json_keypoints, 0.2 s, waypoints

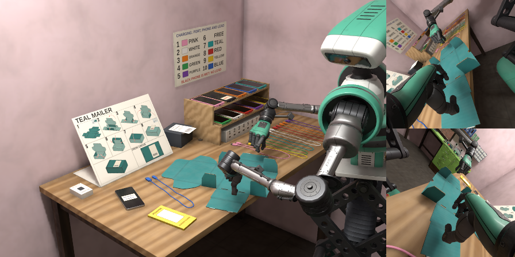R 424 -135 57, 7 21 -98, 2 98 21, 27, tips 16 18 106, 16 76 107, 7 43 74, -10 40 66, -22 39 59. L 406 206 59, 8 -16 -98, -14 97 -17, 28, tips 16 -17 107, 16 -77 107, 7 -44 74, -10 -40 66, -21 -39 59. Base. Camera -96 1638 921, 40 -84 -38, -91 -42 -2
{"right": {"points": [415.0, -159.9, 173.6, 423.5, -158.1, 51.7, 424.2, -112.4, 61.4], "thumb": [15.8, 17.7, 106.5], "index": [16.3, 75.8, 107.4], "middle": [6.6, 43.1, 74.1], "ring": [-10.3, 40.0, 65.6], "little": [-21.6, 38.9, 59.3]}, "left": {"points": [395.7, 225.8, 177.1, 402.2, 229.6, 54.9, 409.0, 183.0, 63.2], "thumb": [16.1, -17.5, 106.6], "index": [16.1, -76.6, 107.3], "middle": [6.6, -43.8, 74.2], "ring": [-10.2, -40.2, 66.1], "little": [-21.2, -38.8, 59.4]}, "base": [0.0, 0.0, 0.000]}

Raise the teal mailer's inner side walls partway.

{"right": {"points": [452.9, -195.0, 152.9, 462.4, -197.7, 31.0, 463.5, -151.1, 39.2], "thumb": [15.7, 17.8, 106.3], "index": [16.3, 75.9, 107.3], "middle": [6.6, 43.3, 73.6], "ring": [-10.3, 40.0, 65.7], "little": [-21.3, 38.9, 59.4]}, "left": {"points": [428.6, 267.7, 157.3, 435.1, 275.9, 35.3, 441.9, 228.9, 42.0], "thumb": [15.8, -17.0, 106.8], "index": [15.6, -76.3, 106.9], "middle": [6.6, -43.9, 74.3], "ring": [-10.3, -40.1, 66.2], "little": [-20.8, -38.8, 59.1]}}
